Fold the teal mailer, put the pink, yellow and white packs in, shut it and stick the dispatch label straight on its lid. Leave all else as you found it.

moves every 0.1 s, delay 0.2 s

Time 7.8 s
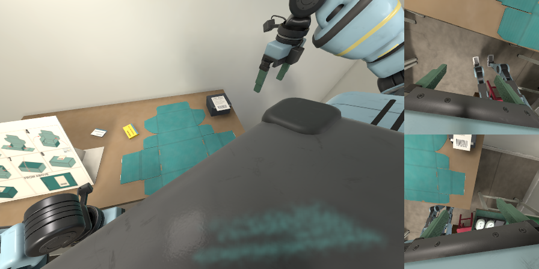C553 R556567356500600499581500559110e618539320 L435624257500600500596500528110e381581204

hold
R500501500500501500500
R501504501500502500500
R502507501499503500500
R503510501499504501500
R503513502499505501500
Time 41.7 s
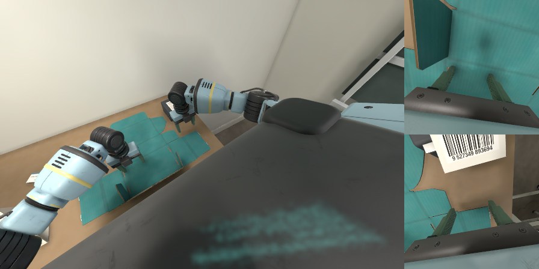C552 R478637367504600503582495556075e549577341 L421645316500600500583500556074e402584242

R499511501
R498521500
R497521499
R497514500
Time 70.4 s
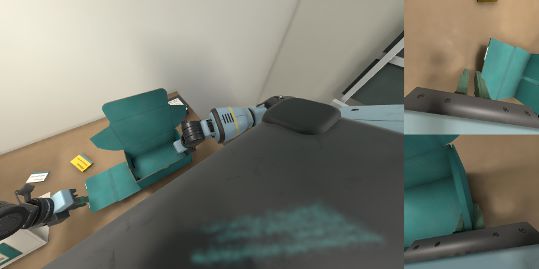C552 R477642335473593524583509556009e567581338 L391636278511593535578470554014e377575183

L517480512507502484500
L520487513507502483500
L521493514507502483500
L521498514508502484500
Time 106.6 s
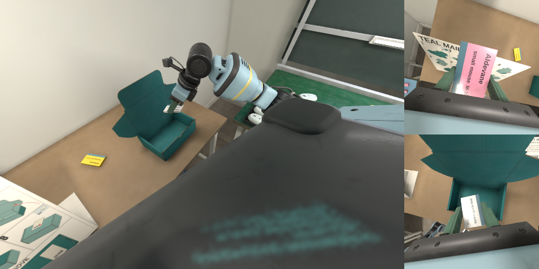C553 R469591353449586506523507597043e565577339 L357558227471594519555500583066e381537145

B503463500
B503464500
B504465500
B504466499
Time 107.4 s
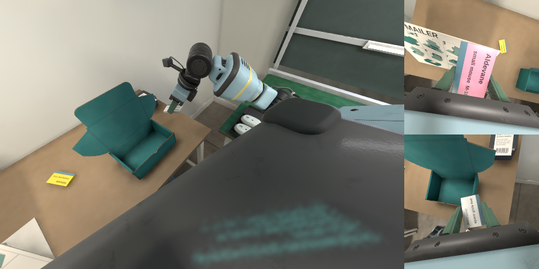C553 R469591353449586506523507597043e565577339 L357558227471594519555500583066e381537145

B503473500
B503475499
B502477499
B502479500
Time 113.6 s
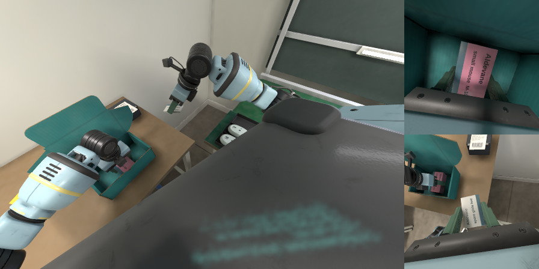C553 R469591353449586506523507597043e567577340 L410641316483598511556500583072e397584236

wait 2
L503485498
L505469496
L506460496
L506459493
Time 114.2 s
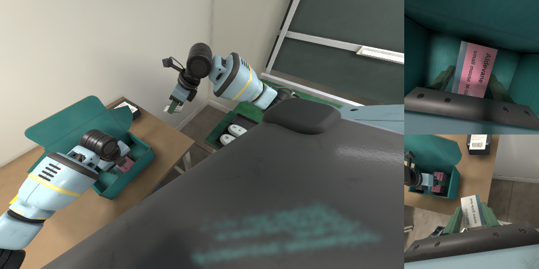C553 R469591353449586506523507597043e567577340 L410639315483598511556500583079e397584236

L502459485
L496463475e482487486
L487473463e476490473
L479483454e471488461
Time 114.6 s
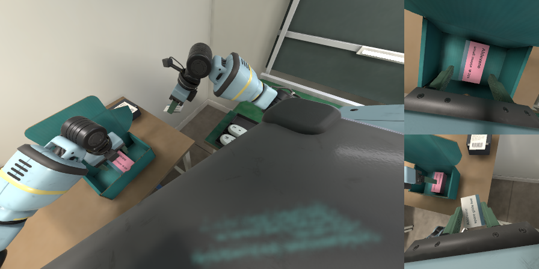C553 R469591353449586506523507597043e567577340 L412621311483598511556500583079e392579235

L474487452e470483454
L472486453e475482452
L470486455e480485452
L467485458
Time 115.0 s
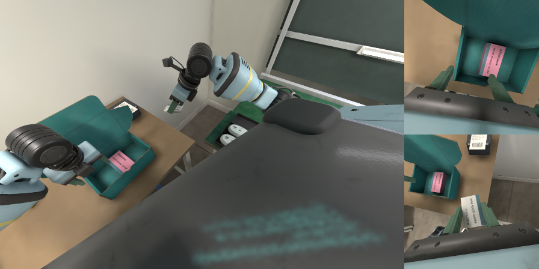C553 R469590353449586506523507597043e567577340 L405611294482598512556500583079e381572220

L462484463
L458483468
L453486474
L450489479500498501500
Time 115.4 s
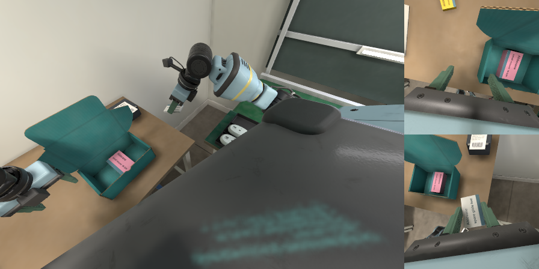C553 R469591353449586506523507597043e567577340 L390604276483598512556500583079e373566199

L447496485501493503500
L445504490501488504500
L446515496502485505500e500498494
L449523501502484506500e501506502
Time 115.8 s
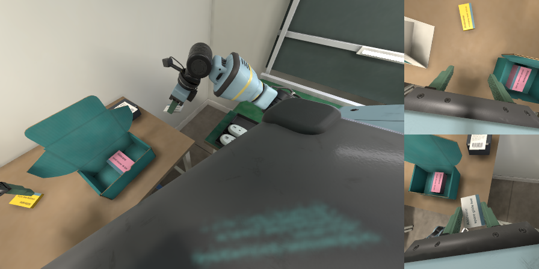C553 R469591353449586506523507597043e567577340 L369600266481597511552500585079e372560185

L453530507502485505500e503514511
L458534513502487505500
L462535521502489505500
L467535527501491504500
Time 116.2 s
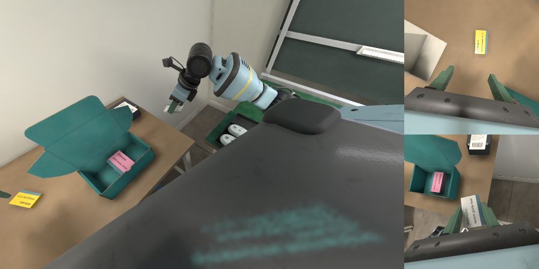C553 R469591353449586506523507597043e567577340 L349607265473596509534501594079e372563185

L473529528501493503500
L480522525501495503500
L489513516501497502500
hold
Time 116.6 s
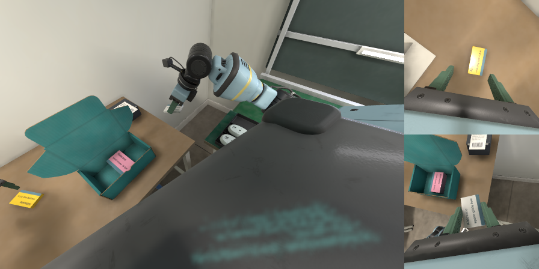C553 R469591353449586506523507597043e567577340 L331623275466594505518501598079e375569199

hold
hold
hold
hold
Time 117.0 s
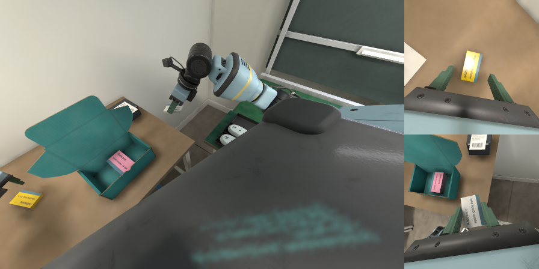C553 R469591353449586506523507597043e567577340 L328626279465593505515500599079e376571205

hold
L498514502
L496528504
L495535503
L494532503
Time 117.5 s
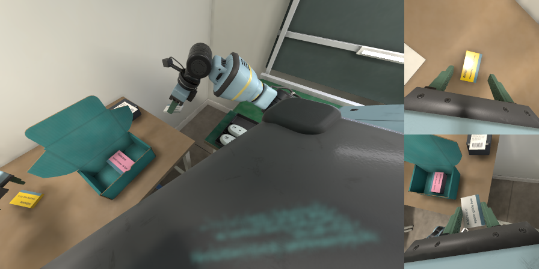C553 R469591353449586506523507597043e567577340 L328627279464593505515500599079e376572206

L495526501e504506508
L497517501
L498507501
hold
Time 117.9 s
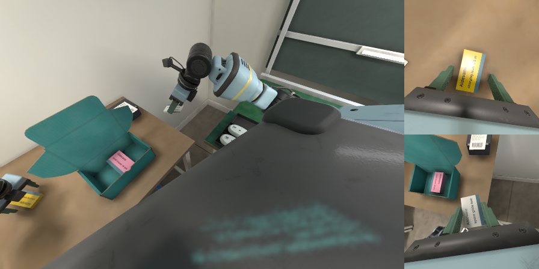C553 R469591353449586506523507597043e567577340 L326642280465593505515501599079e379576210

L500500500
hold
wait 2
L500500500500501500464
hold
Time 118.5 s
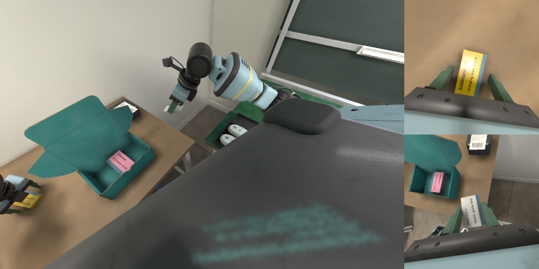C553 R469590353449586506523507597043e567577340 L326644280465593505515500599079e380576211

hold
hold
hold
hold
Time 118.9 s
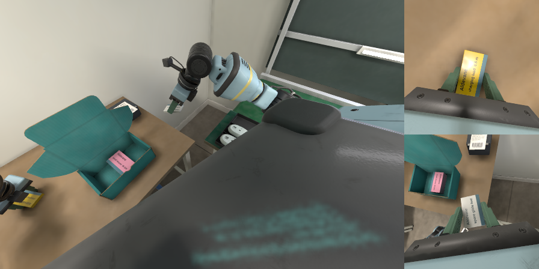C553 R469590353449586506523507597043e567577340 L325644280465593505516500599051e380576211

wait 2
L500487500
L501472499
L504458496500502500500
L509453492500504500500
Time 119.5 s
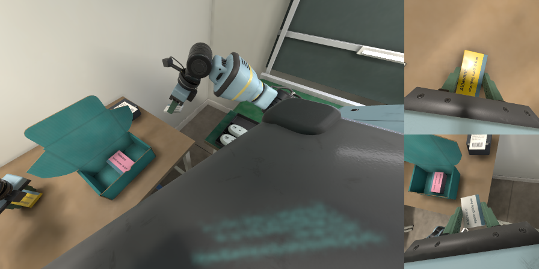C553 R469590353449586506523507597043e567577340 L326640280464593506516500599050e379576210

L517453487500506500500
L526459483500507499500
L536469480500507499500e493486466
L543477480499507499500e496488468
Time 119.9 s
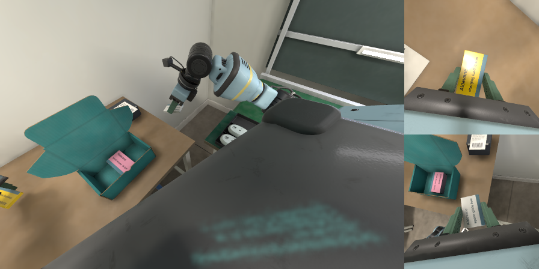C553 R469590353449586506523507597043e567577340 L330623277464593508522500598050e375570200

L549484483499507500500e498493474
L552490488499506500500e500497482
L554495495499506499500e501501493
L554495501500506499500e501503502
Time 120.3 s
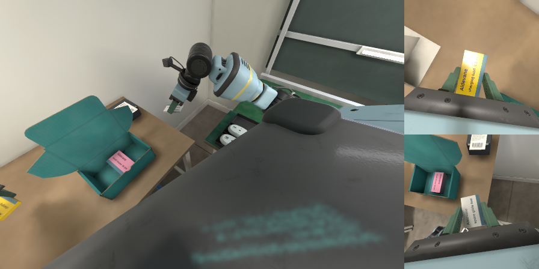C552 R469591353449586506523507597043e567576340 L350611269465593512533500594050e373565187

L555498507500506499500e501508513
L554497513500505499500e502511523
L551497520500505500500e505512533
L549499525499505500500e507513540
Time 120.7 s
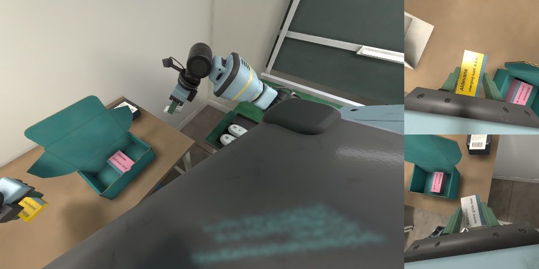C553 R469590353449586506523507597043e567577340 L374609270467593515541500591050e373566187

L546502530499505500500e510513545
L543503535500505500500e513513547
L539504539501505500500e516510548
L535507541500504500500
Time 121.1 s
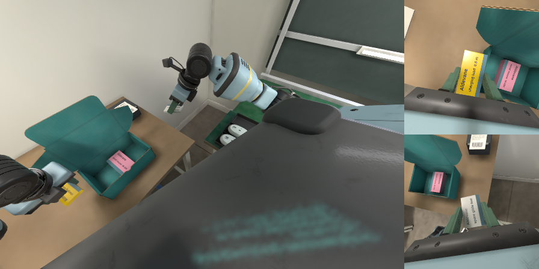C553 R469591353449586506523507597043e567577340 L394609282468593517548501588050e376572204

L530508544500504500500
L526509545501504500500
L521511540501504500500
L515509533
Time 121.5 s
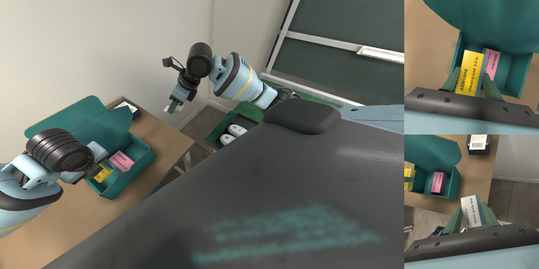C553 R469590353449586506523507597043e567577340 L409612301469593518553501585050e385576225

L508505519
L502502506500501499500
hold
hold
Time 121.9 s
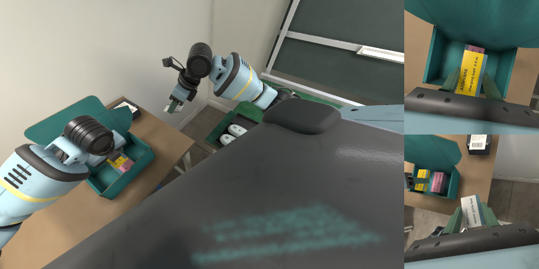C553 R469590353449586506523507597043e567577340 L415615312470593520555500583050e392577236

L500500500
hold
hold
hold
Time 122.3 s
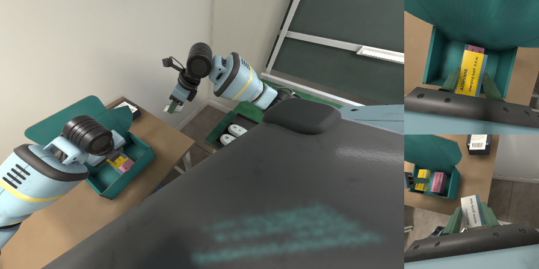C553 R469590353449586506523507597043e567577340 L414615312471594520556500583050e392577236

L498512502501500501500
L497525504e502506497
L496532504
L494531504
L494526504
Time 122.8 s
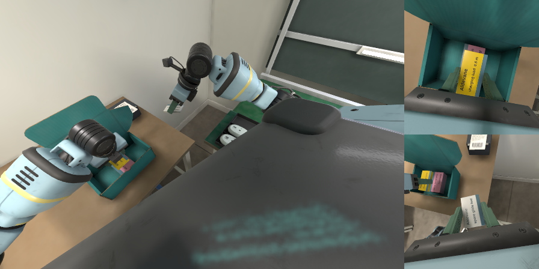C553 R469590353449586506523507597043e567577340 L414619313470593520556500583050e393579236

L494517505
L495511504
L495508503
hold
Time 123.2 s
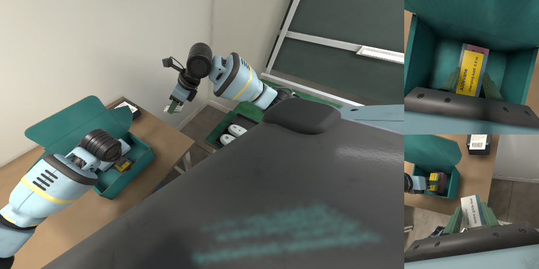C553 R469591353449586506523507597043e567577340 L411632315470593520556500583050e395582235

L499501501
hold
hold
L500500500500500500514
hold
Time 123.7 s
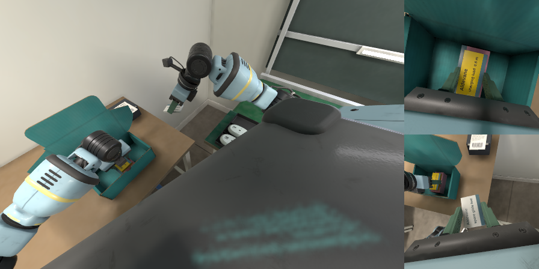C553 R469591353449586506523507597043e567577340 L410634316470593520556500583050e395583235

hold
hold
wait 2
L503489498
L506478495
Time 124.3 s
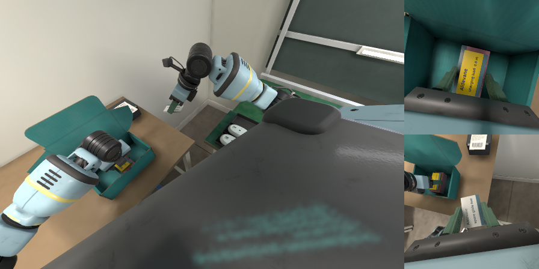C553 R469591353449586506523507597043e567577340 L410634316470593520556500583064e395583235

L509470494
L510469494500501500500e495487504
L509475498499506500500
L508484502499511500500
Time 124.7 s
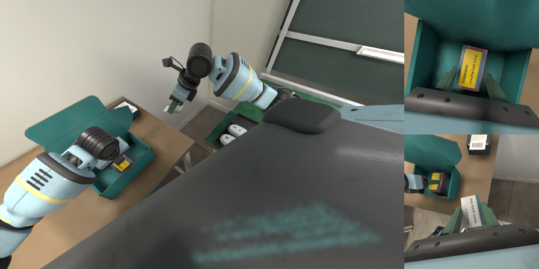C553 R469591353449586506523507597043e567577340 L412626314470593521556500583064e394581235

L507489503499511499500
L505490502499509499500
L503494500500505500500
hold
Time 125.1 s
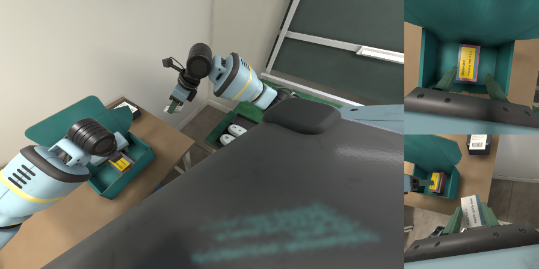C553 R469591353449586506523507597043e567577340 L416617314473593523566500575064e392577236

hold
hold
B501498504
B503492516
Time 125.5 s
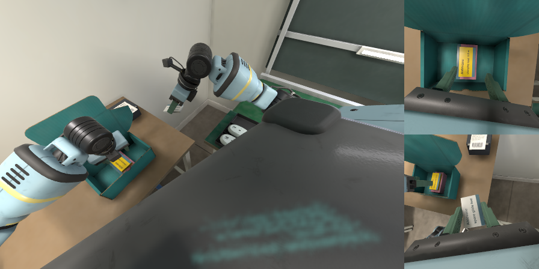C553 R469591353449586506523507597043e567577340 L417616314474593525569500572064e391576236

B505485533
B508478549
B510473560
B512470565
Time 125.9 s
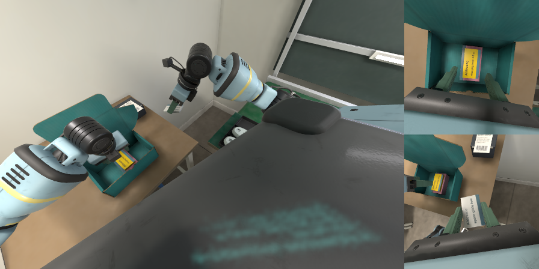C552 R469591353449586506523507597043e568577338 L417616315474593525569500572064e391576238

B512471564
B510474559
B508478549
L499500499 B506484534
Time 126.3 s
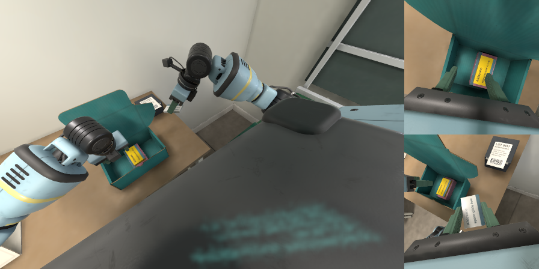C553 R469591353449586506523507597043e568577337 L416616314474593525569500572064e391576237

B503493517
hold
hold
hold
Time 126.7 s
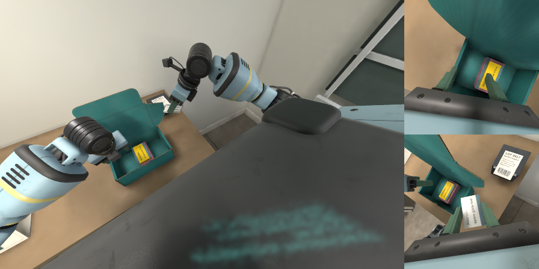C553 R469591353449586506523507597043e566577339 L416616314474593524569500572064e391576235

hold
hold
hold
hold
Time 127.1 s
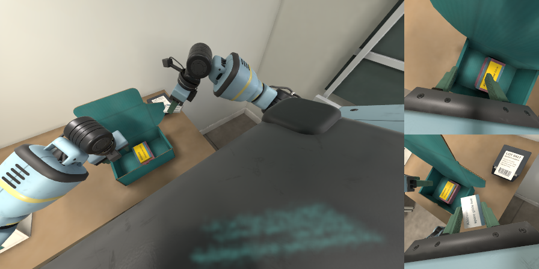C553 R469591353449586506523507597043e566577340 L416616315474593525569500572064e391576236

R494499496501505501500 L493494495500501500500
R488499491502510501500 L485488489500503500500
R480501481502514501500 L477483483500503500500
R473505474503516501500 L473481480500503500500
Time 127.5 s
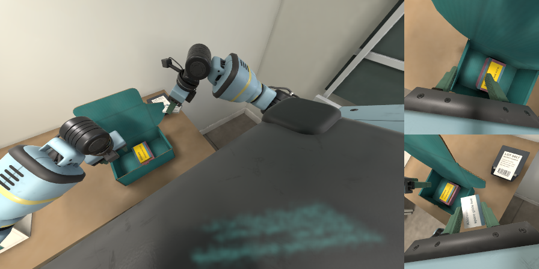C553 R467591352448585509527506596043e566577340 L414614313474593525570500571064e390575235

R469509469504518501500 L471479479499503499500
R468511466503518502500 L471478479499503499500
R468513466503518502500 L475482482500503500500
R468516466503518502500 L480487485500502500500e488489481
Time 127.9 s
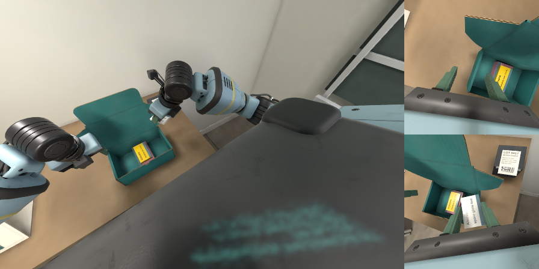C553 R456593340451583526550502587043e553582339 L403606305476594526573500568064e383571225

R470519469503518502500 L489493492
R473522472503518502500 L496498497
R479523478503515501500 L500500500
R485521484503512501500
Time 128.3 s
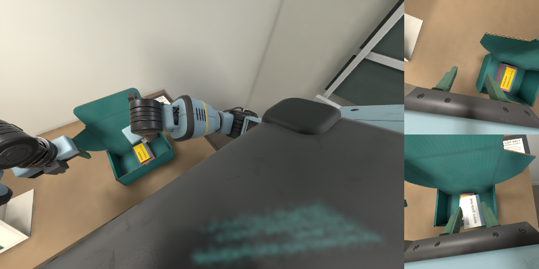C552 R442600326458580542572501570043e533588331 L396601299477594526575500566064e378567217

R492513492502507501500
hold
hold
hold
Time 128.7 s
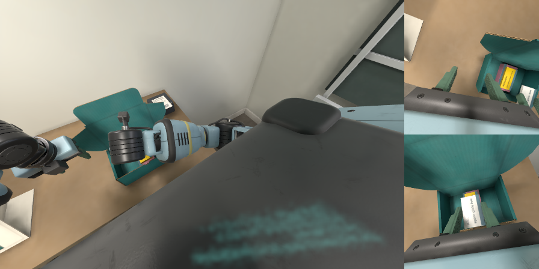C553 R437607320464578551581500558043e522593322 L396601299477594526575500566064e378567217

hold
hold
R497515502
R494530505499499500500e507506497
R493539507e509508496
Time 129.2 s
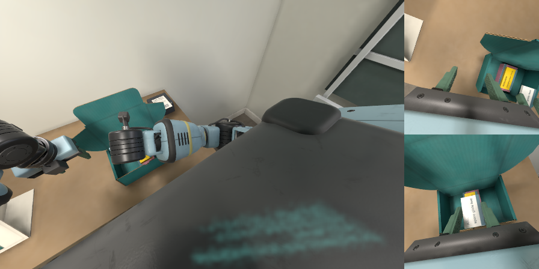C553 R437608320464578551581500558043e522593322 L396601299477594526575500566064e378567217

R493539508500499500500e507509495
R494533506e505508495
R495521506
R495513506
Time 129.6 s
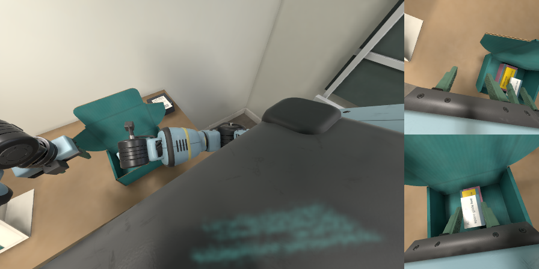C553 R434623323464579550581500559043e525597321 L396601299477594526575500566064e378567217

R496510506
R497504504
hold
R500502501
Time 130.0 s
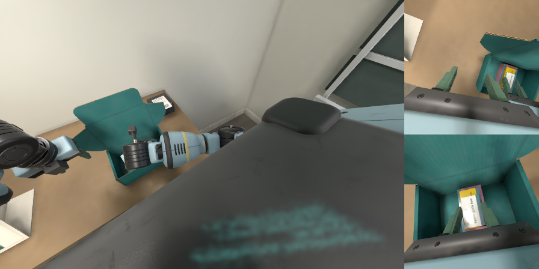C553 R432630326463579550580500560043e526598320 L396601299477594526575500566064e378567217

hold
hold
R500502501499500499514
hold
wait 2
